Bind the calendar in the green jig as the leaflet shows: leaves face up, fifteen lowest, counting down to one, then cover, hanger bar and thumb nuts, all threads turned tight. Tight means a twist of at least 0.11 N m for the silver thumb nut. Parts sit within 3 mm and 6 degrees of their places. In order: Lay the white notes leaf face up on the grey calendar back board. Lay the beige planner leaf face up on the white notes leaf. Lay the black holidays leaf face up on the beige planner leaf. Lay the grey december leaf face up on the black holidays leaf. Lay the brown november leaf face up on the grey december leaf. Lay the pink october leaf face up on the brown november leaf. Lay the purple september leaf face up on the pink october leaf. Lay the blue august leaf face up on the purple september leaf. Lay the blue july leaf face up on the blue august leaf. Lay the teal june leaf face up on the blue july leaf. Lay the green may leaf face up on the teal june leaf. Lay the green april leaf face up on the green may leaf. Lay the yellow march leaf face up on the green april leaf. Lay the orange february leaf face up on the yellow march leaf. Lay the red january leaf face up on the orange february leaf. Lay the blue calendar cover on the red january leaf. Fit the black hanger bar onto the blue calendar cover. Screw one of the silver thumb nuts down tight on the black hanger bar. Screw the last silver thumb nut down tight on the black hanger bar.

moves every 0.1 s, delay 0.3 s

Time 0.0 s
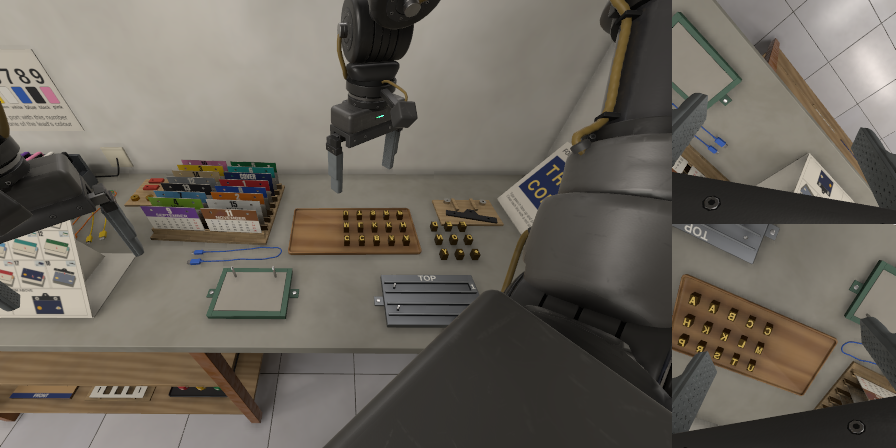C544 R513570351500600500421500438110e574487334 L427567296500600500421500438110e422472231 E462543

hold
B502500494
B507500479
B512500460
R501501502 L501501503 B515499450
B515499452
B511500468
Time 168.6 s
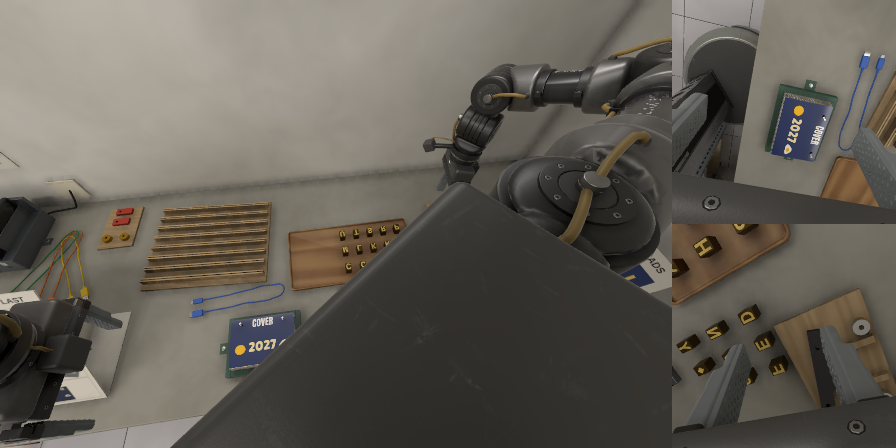C557 R580652371493599491511510599054e619553337 L422606259500600500486500599110e379503229 E456556

R529533505504500497500
R515529503
R504521501
R501513500501500499500e492499510
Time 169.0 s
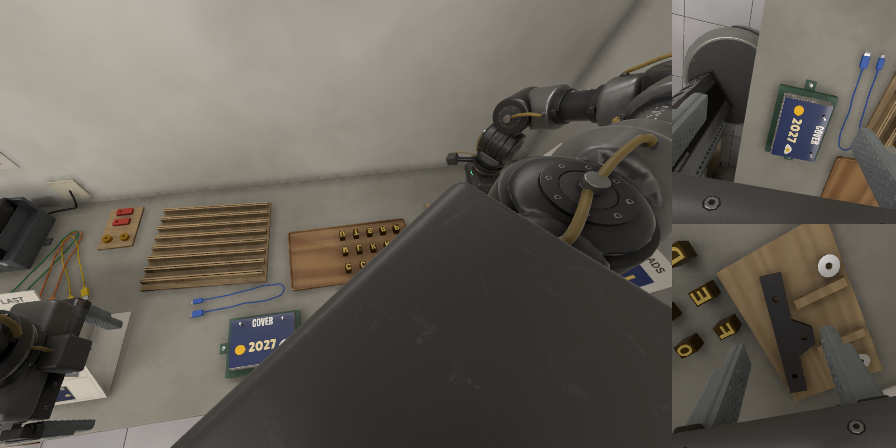C557 R599664375499600499511501599054e620553336 L421606259500600500486500599110e379502229 E456556

Re496498505
hold
hold
R500500500
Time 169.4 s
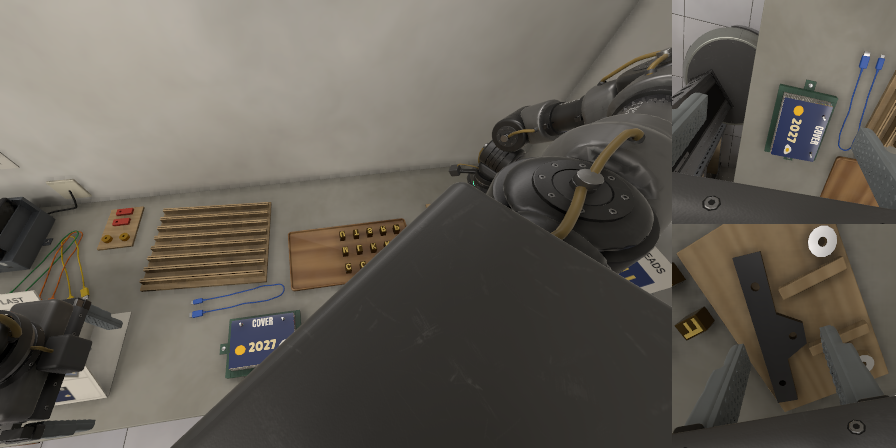C557 R601672375500600500511500599054e617553340 L422606259500600500486500599110e380503229 E456556

hold
R501502499
R503504496
R504507496
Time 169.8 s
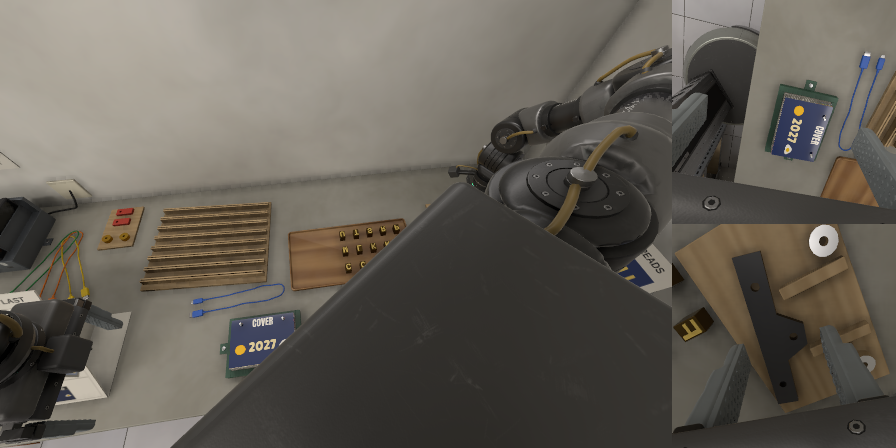C557 R601672375500600500511500599054e617553340 L421606259500600500486500599110e379503229 E456556

R503511497
R501514499
R500517500
R500515500
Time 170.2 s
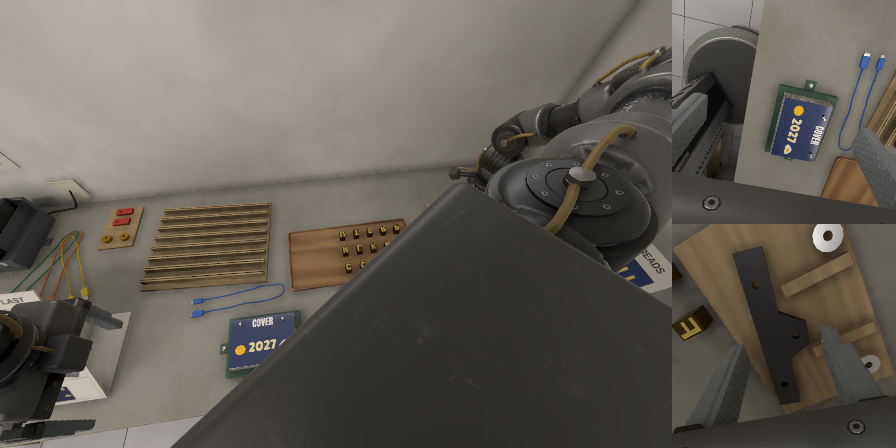C557 R602674374500600500511500599054e616553341 L421606259500600500486500599110e379503229 E456556

R500512500
R500506500
R500503499
hold
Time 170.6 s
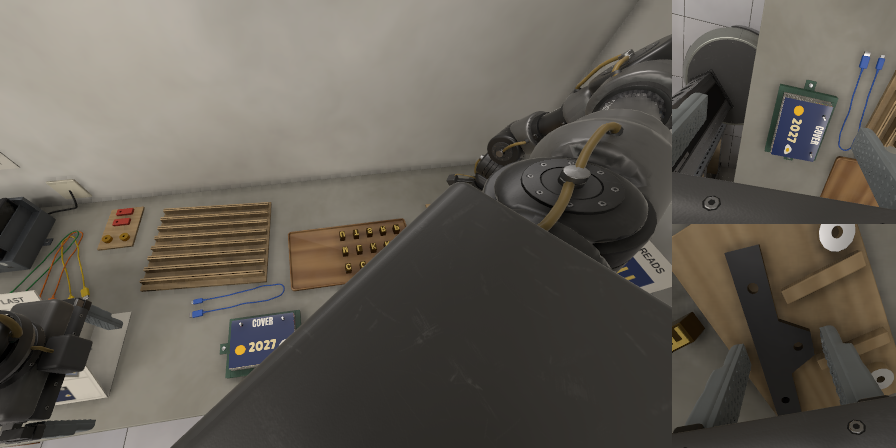C557 R603680374500600500511500599054e611555345 L422606259500600500486500599110e380503229 E456556

hold
hold
R499500501500500500480
hold
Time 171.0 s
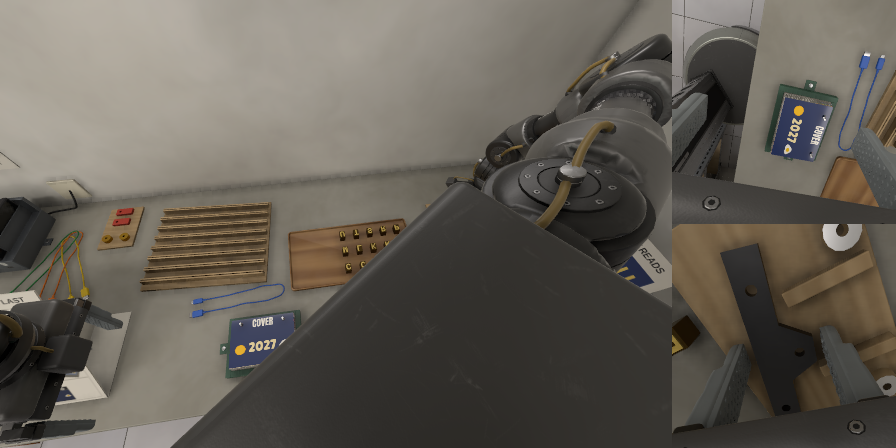C557 R602681374500600500511500599054e611556346 L421606259500600500486500599110e379503229 E456556

R500500500
hold
hold
hold
hold
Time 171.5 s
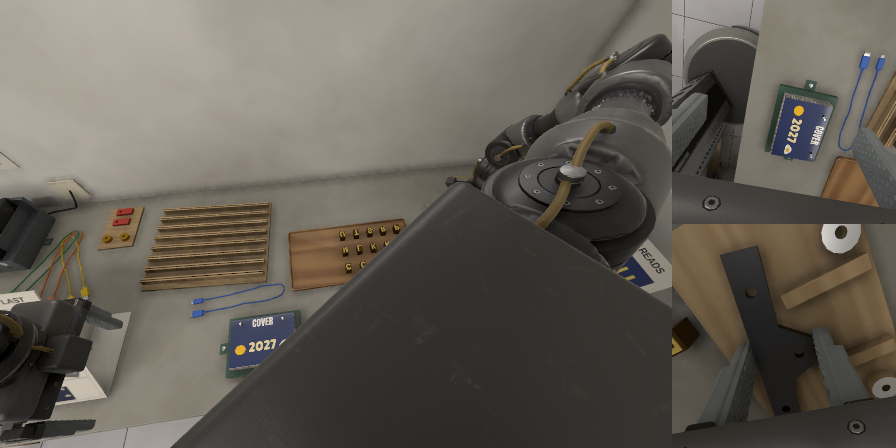C557 R602681374500600500511500599042e611556346 L421606259500600500486500599110e380503229 E456556

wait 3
R500495500
R500486499e508493493
R498472498e515484486 Le501497500
R494456497
R485451491
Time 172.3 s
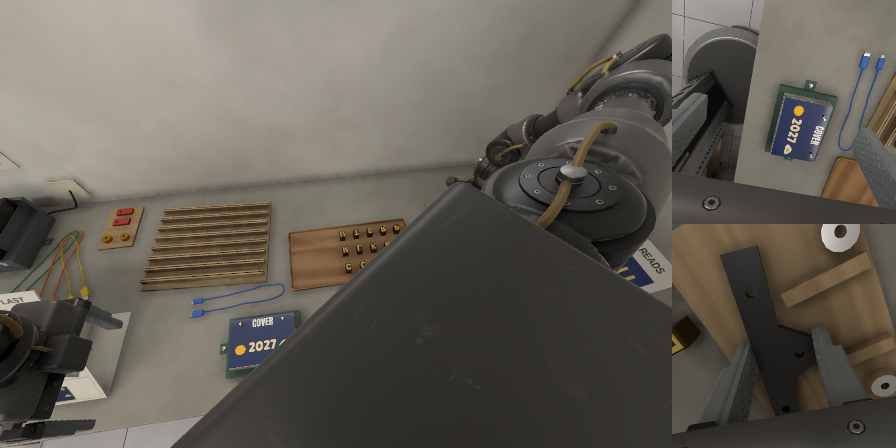C557 R602679374500600500511500599042e612555344 L422607259500600500486500599110e379503229 E456556

R468458485500499500500
R454478477499498500500
R447490475499497500500
R445496474499497501500
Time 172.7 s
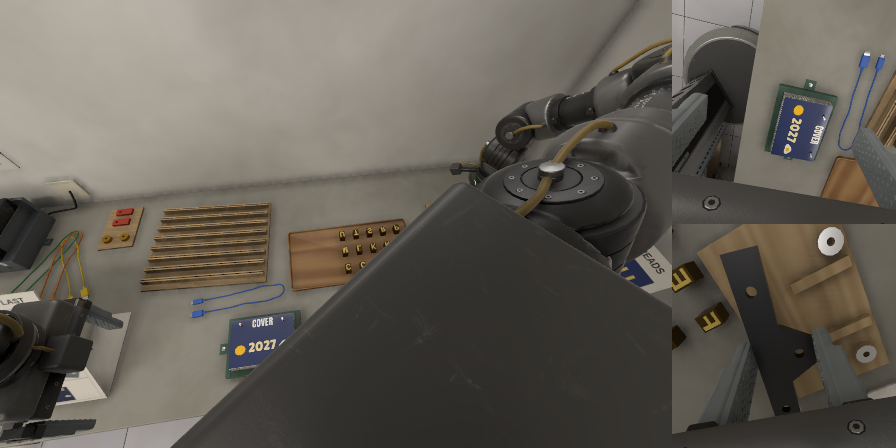C557 R596663371500600501511499599042e619547337 L421606259500600500486500599110e380502230 E456556

R445497473500497501500
R446496473500497500500
R445495472
R445495472499498500500
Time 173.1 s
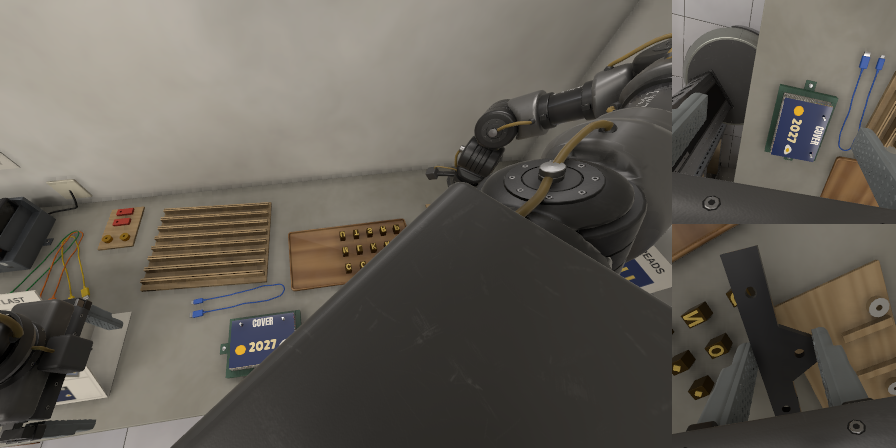C557 R576660361500600500507500600042e617549340 L422607259500600500486500599110e380502229 E456556

R445496473499497500500
R445496474500497500500
R446496473500497500500e448520534
R446495473e439517535
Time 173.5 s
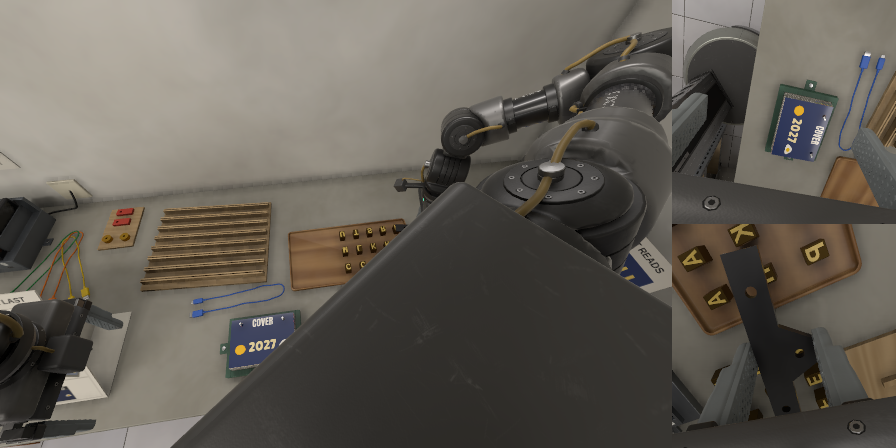C557 R555658350500600500503500600042e606555351 L421607259500600500486500599110e380502230 E456556

R446495473500497500500e429514534
R445496472e422515530
R445496471500497500500e412507526
R446497472500498500500e408501519
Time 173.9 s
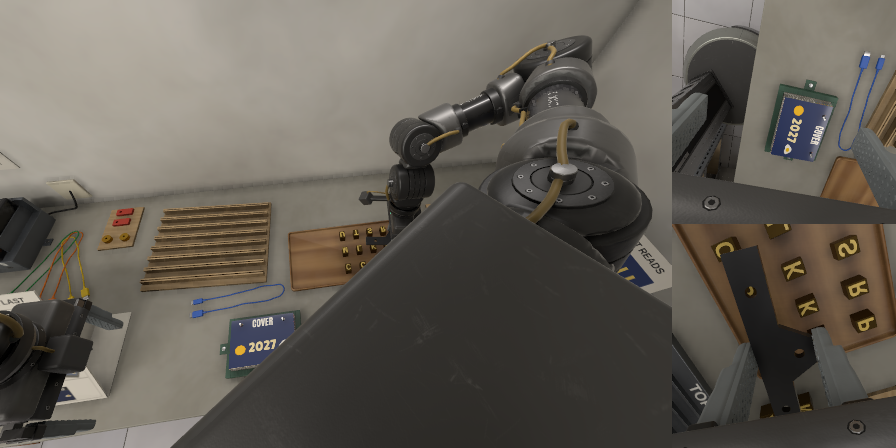C557 R533656340500600500500500600042e583562364 L421606259500600500486500599110e380502229 E456556

R447497471500497500500e403493511
R448498468e406494503
R449499467499497500500e412497492
R449500466e414494484
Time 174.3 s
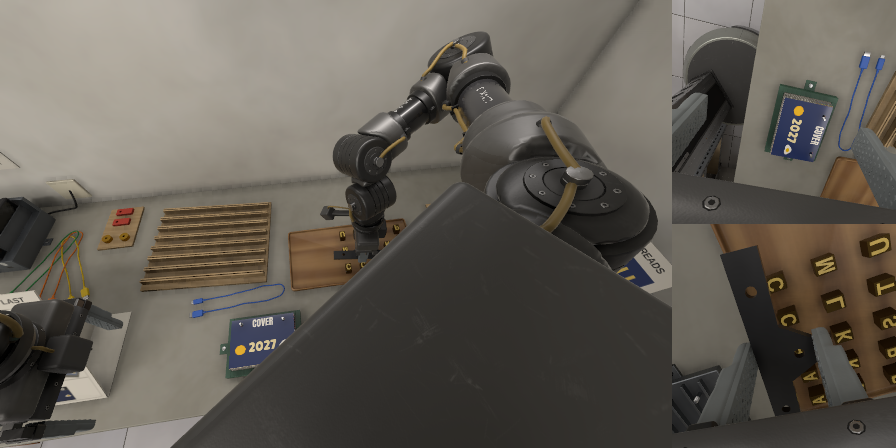C557 R512655329500600501496499600042e548564372 L422606259500600500486500599110e380502229 E456556

R450500467500497500500e418493477
R450500467500497500500e428495475
R450500466500497500500
R450500466500498500500
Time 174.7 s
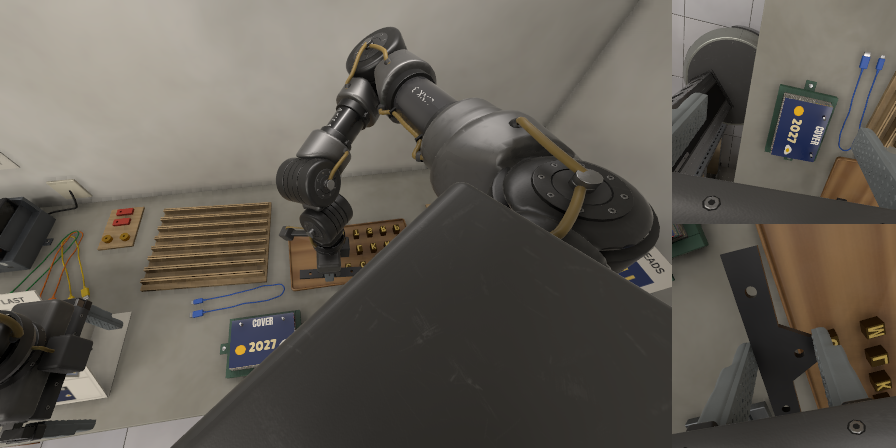C557 R492655316500600500493500600042e513561367 L422607259500600500486500599110e380502230 E456556

R450500466500498501500
R450502466500497501500
R450504467500497501500
R458510472500498500500
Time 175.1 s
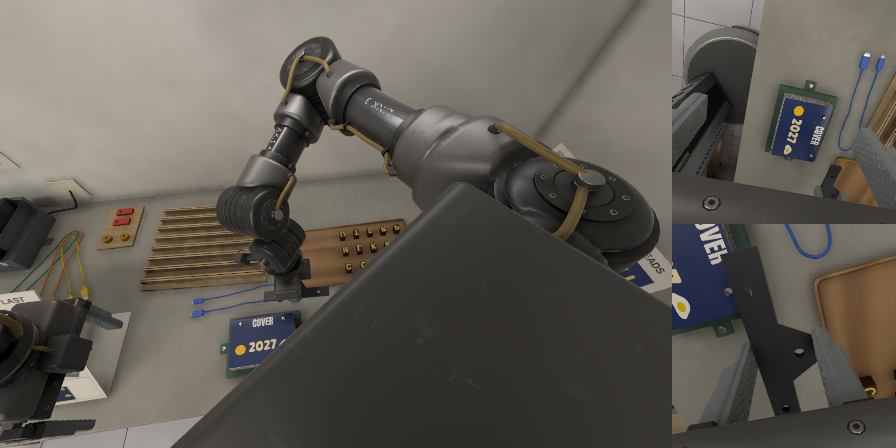C557 R473655303500600500490500599042e490561355 L422606259500600500486500599110e380502230 E456556

R472517481500499500500
R486519490
R495516497e497509495
R500509501
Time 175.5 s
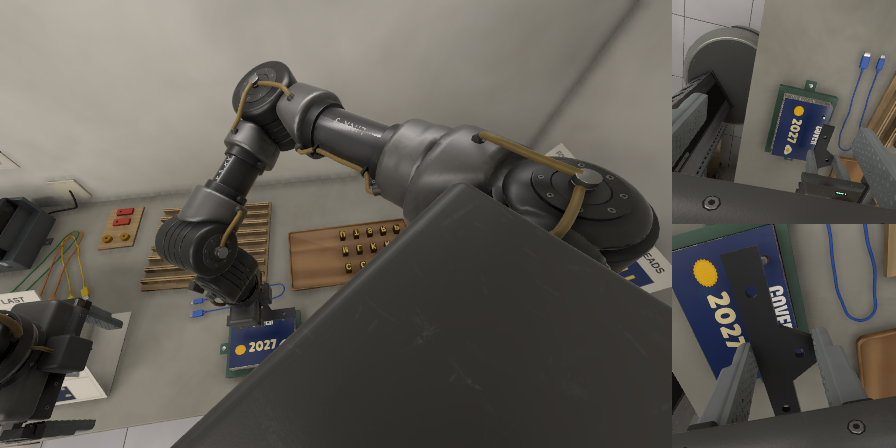C557 R456659292501600500487500599042e477565343 L422606259500600500486500599110e380502230 E456556

hold
hold
R500500500
hold
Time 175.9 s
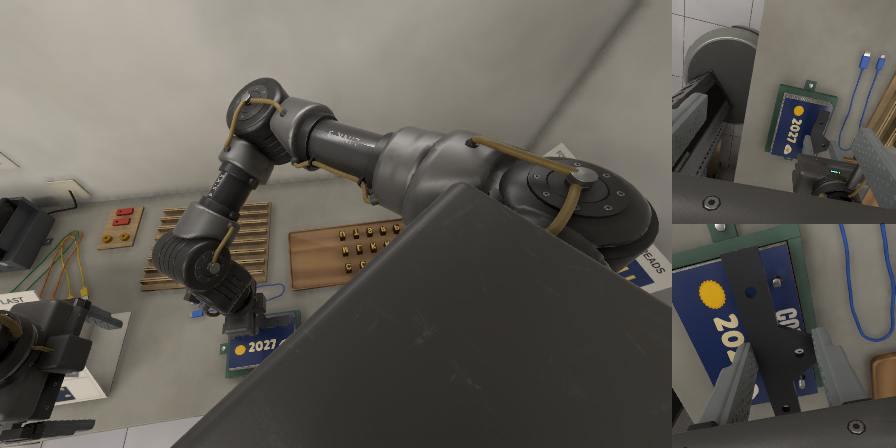C557 R455663291500600500486500599042e476568341 L421606259500600500486500599110e380502229 E456556

hold
R501502504
R502505507
R502507509500499501500
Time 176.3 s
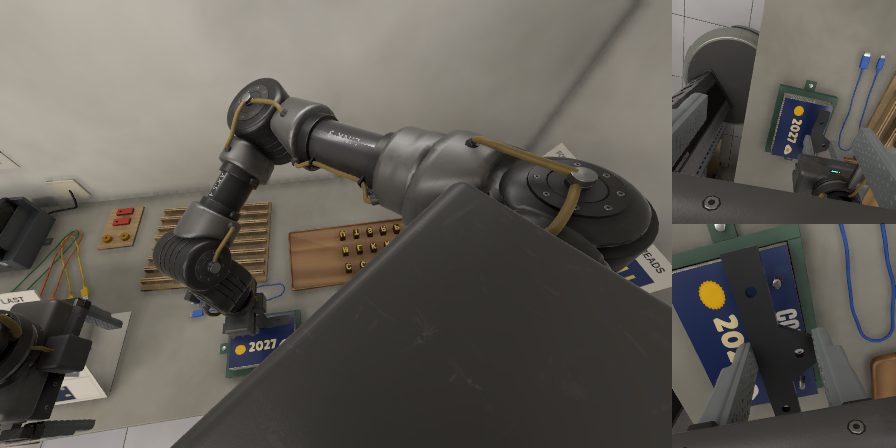C557 R455663291500600500486500599042e476568341 L422606259500600500486500599110e380502229 E456556

R502507509
R501507506
R500506503
R500505500
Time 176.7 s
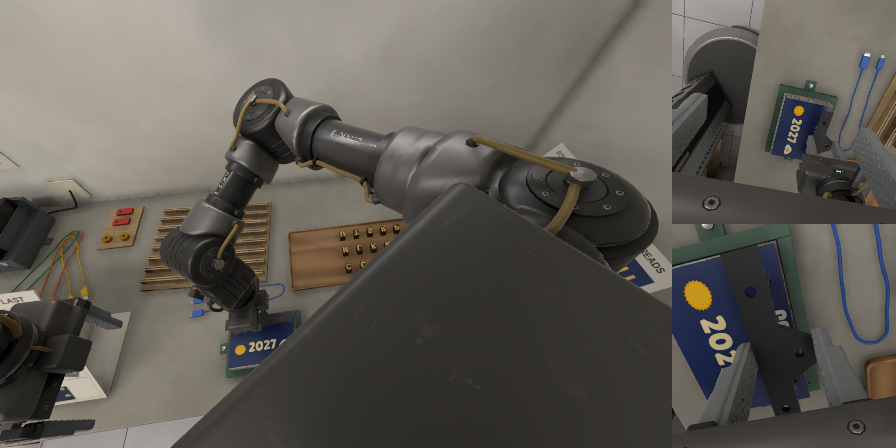C557 R455666294499600500485499599042e478569343 L422606259500600500486500599110e380502229 E456556

R500504499
R500504499
R500505500
R500506500
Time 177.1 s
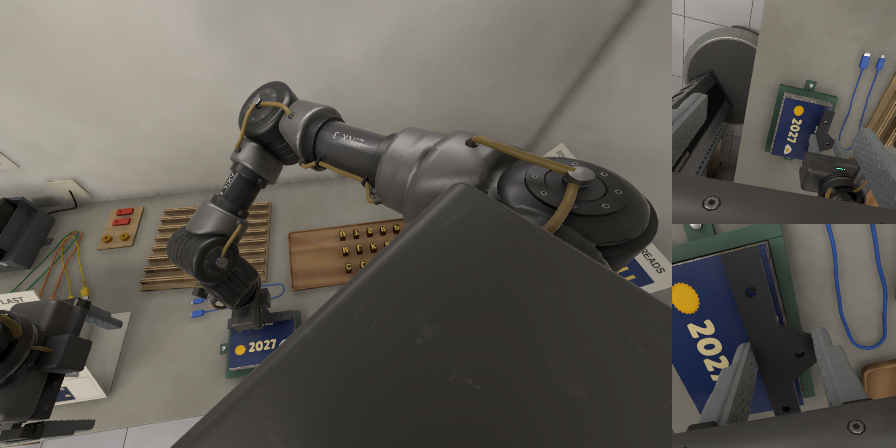C557 R456668295499600500486500599042e479571343 L422606259500600500486500599110e380502229 E456556

R500507500
R500507500
R501507500
R501506500
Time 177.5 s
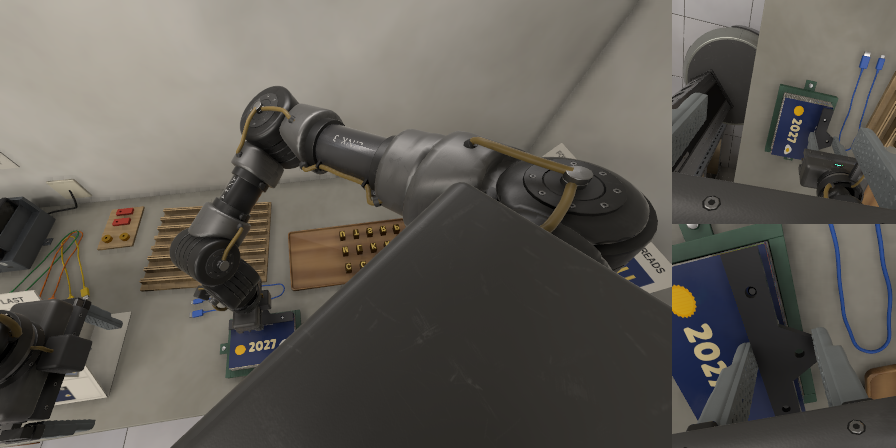C557 R455670295499600500486499599042e479572343 L422606259500600500486500599110e380502229 E456556

hold
hold
hold
R500500500500500500510
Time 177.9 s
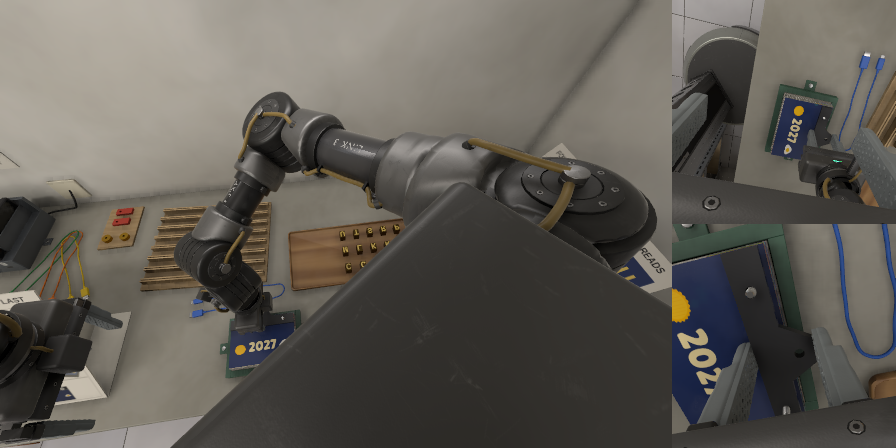C557 R456673295499600500486500599042e480574342 L422606259500600500486500599110e380502229 E456556

R500500500500500500508
hold
hold
R500499500
R500496500
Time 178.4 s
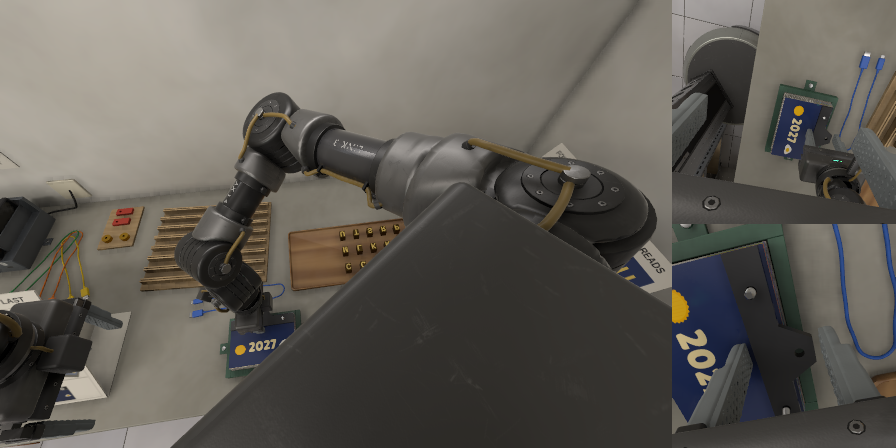C557 R456673295499600500486500599050e480574342 L422606259500600500486500599110e380502229 E456556

R500491500
R500485500
R501481500500500500487
R503480501
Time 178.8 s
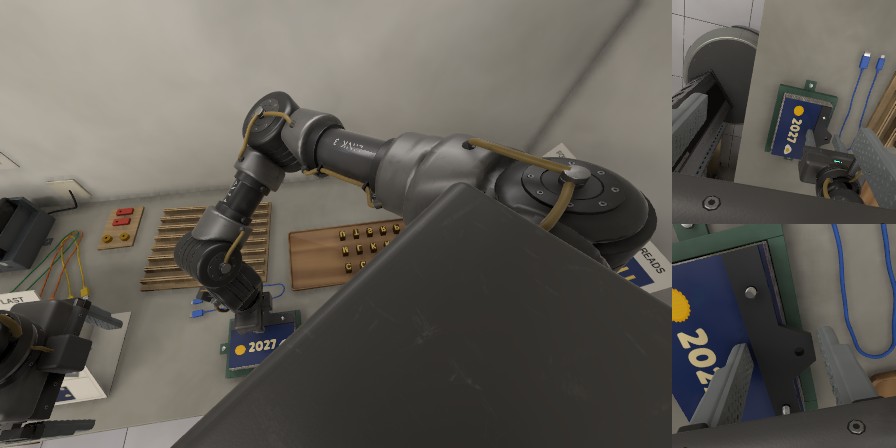C557 R456671295499600500486499599050e479573343 L422606259500600500486500599110e380502229 E456556

R508480505
R523484515
R537487525
R548492532500501499500
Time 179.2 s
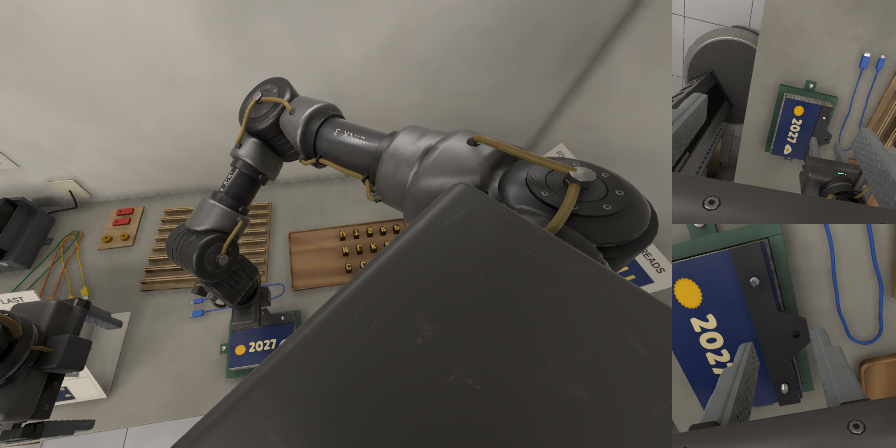C557 R457664296499600500485499599037e480568345 L422606259500600500486500599110e380502229 E456556

R549496533e544493533
R549498534e550495532
R548499534e556495532
R548500533e560497528
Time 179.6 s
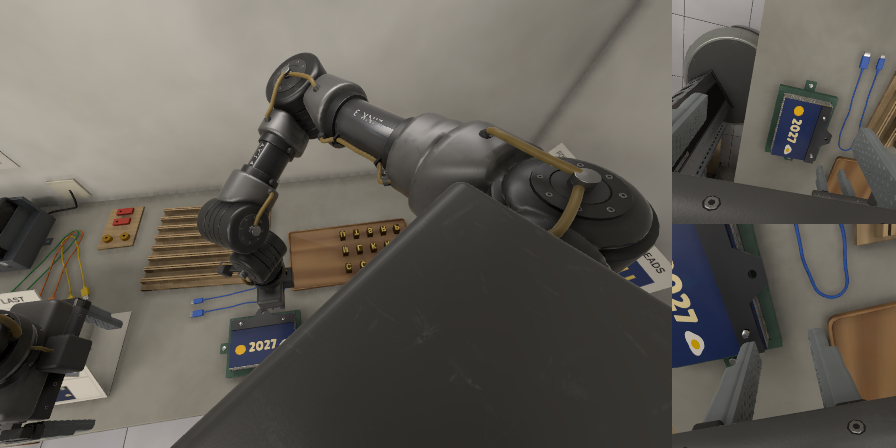C557 R473660306499600500486499599037e493564357 L421606259500600500486500599110e380502229 E456556

R548501534e565497525
R548501533e568495521
R548501534500501500500
R548500534
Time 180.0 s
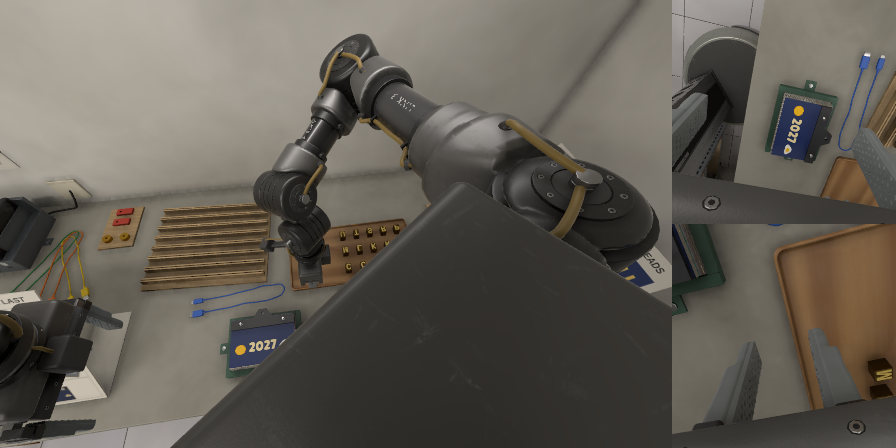C557 R492660320500600500486500599037e517563368 L422606259500600500486500599110e380502229 E456556

R548500534
R548500534
R547501534
R548501534e572489486
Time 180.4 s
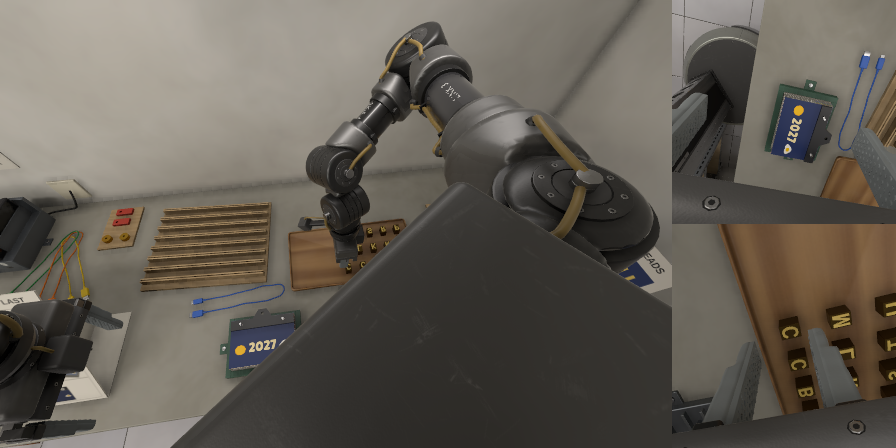C557 R510660333500600500487500599037e547561372 L422607259500600500486500599110e380502229 E456556

R547501533e570492481
R547500534500501500500e567494476
R548500533
R548500534
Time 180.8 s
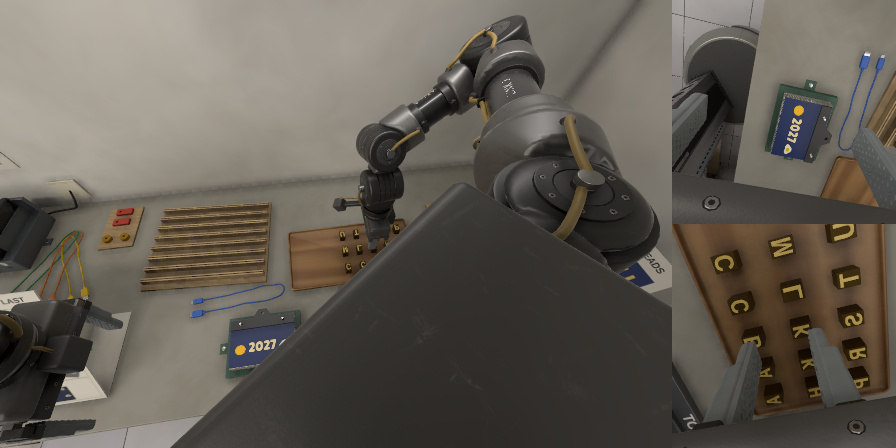C557 R529660346499600500487500599037e576557367 L421606259500600500486500599110e380502229 E456556

R547501534
R547501534
R547500534
R548500534
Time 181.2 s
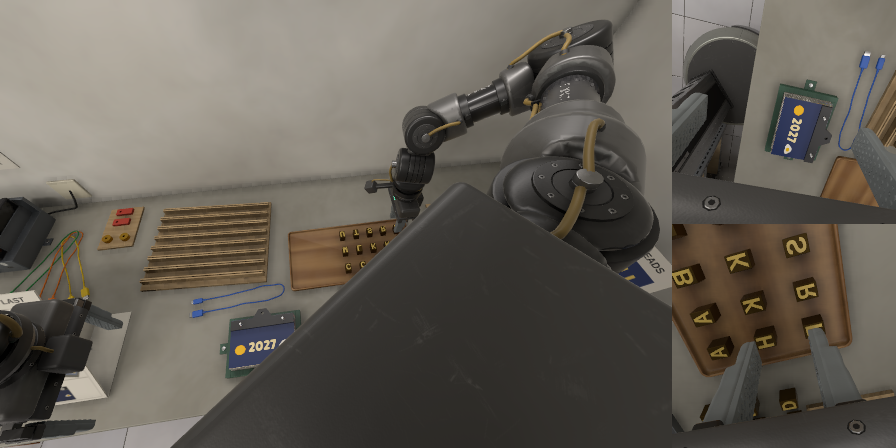C557 R547661360500600500488500599037e597555357 L421606259500600500486500599110e380502229 E456556

R548500534
R548501534
R546502533
R544509532500501499500
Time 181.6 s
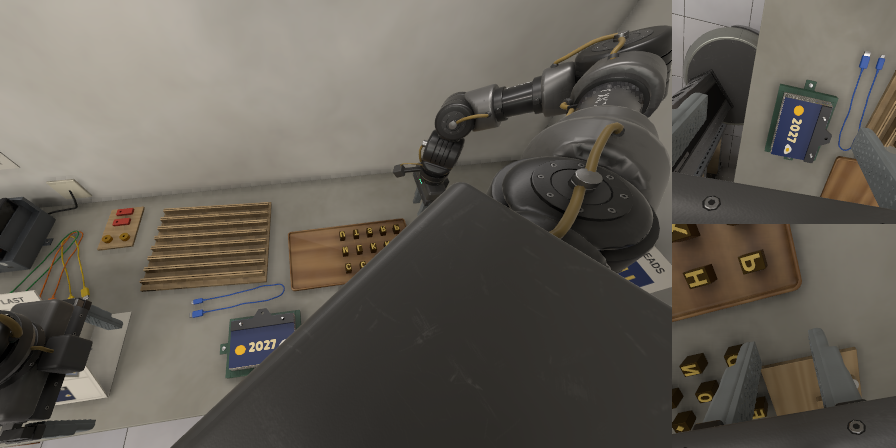C557 R566661373500600500488500599037e608553349 L421606259500600500486500599110e380502229 E456556

R539517529
R526524520
R514526509501500500500
R504521502
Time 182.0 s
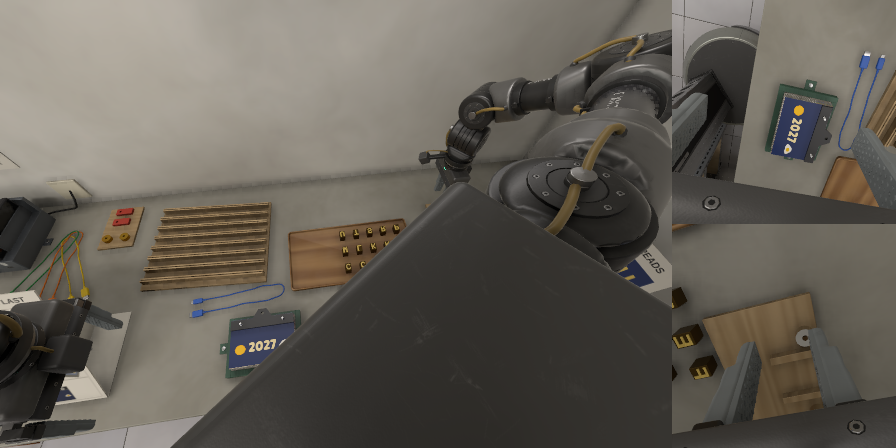C557 R584664386500600499489501599037e609554348 L421606259500600500486500599110e380502230 E456556

R501513499
R499505500
hold
hold
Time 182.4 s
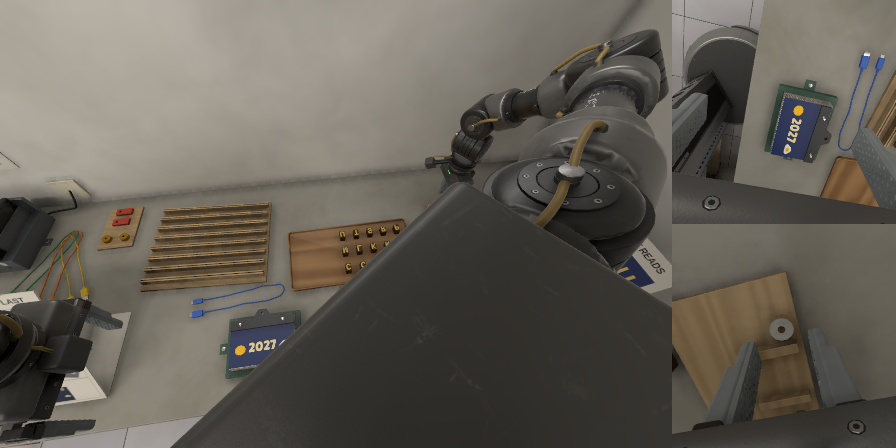C557 R587672388500600500489500599037e605556351 L421606259500600500486500599110e380502229 E456556

hold
R499507499
R499513498
R499516498
R500514499500501500500
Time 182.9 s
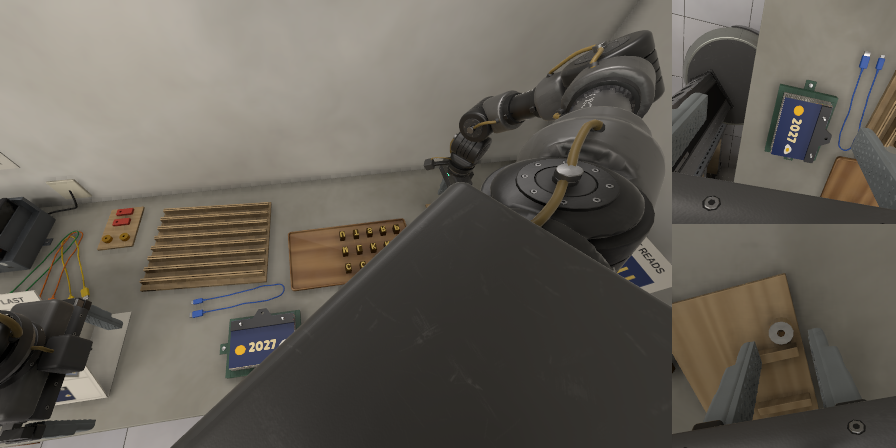C557 R587674388500600500489500599037e605556351 L421606259500600500486500599110e380502229 E456556

R500512500
R500508500
R500504499
R500502499
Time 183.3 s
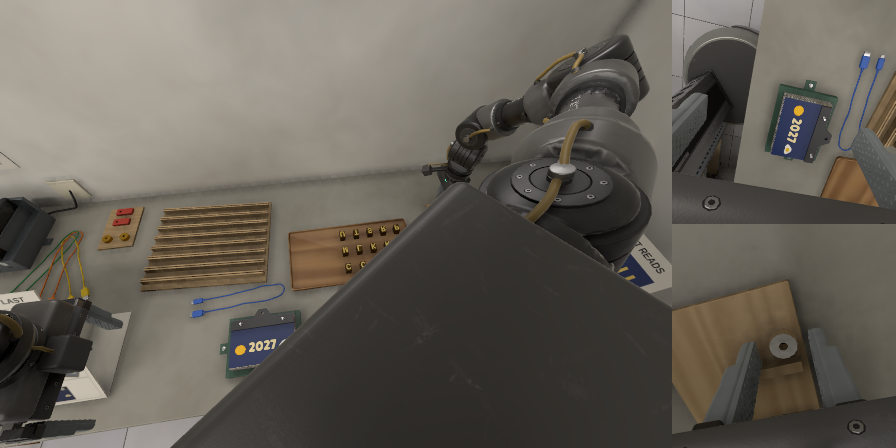C557 R587679388500600500489500599037e601559354 L422606259500600500486500599110e380502229 E456556

hold
R500500500
hold
R500499500500500500472
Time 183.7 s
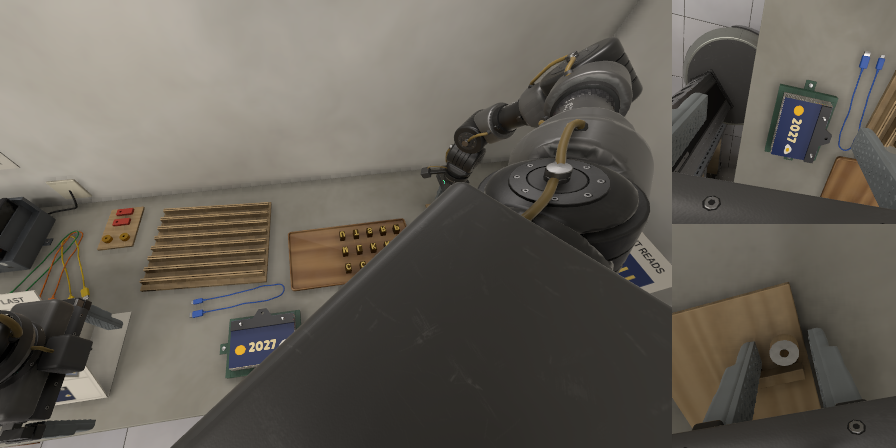C557 R587681388500600500490500599037e601560354 L421606259500600500486500599110e380502229 E456556

hold
R500500500
hold
hold
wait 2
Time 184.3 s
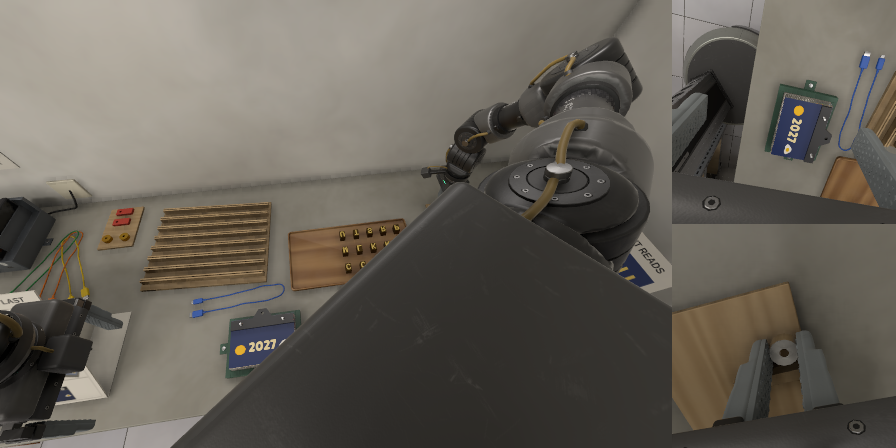C557 R587681388500600500490500599020e601560354 L421606259500600500486500599110e380502230 E456556

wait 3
R500495500
R500486500
R497472498500499500500
R493458495500497500500
R482454490500492500500
R468461483500486500500
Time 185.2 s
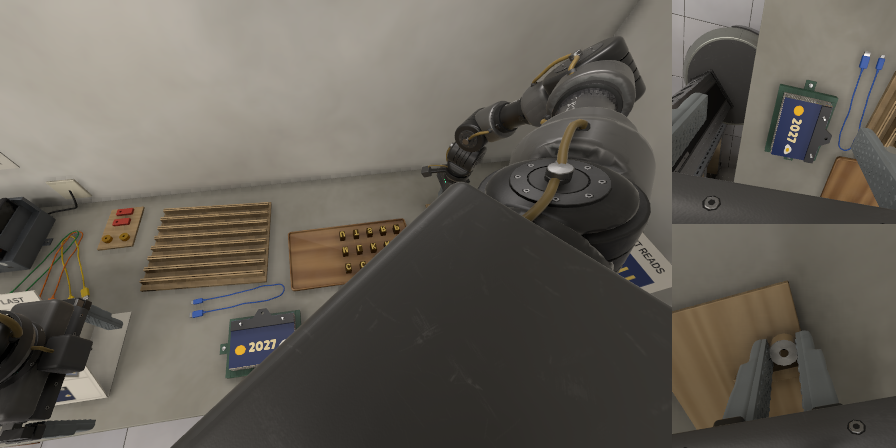C557 R587677387500600500490500599019e604557352 L422606259500600500486500599110e380502229 E456556

R457472477499482500500
R451480474499480500500
R450484474499480500500
R450486473500479500500
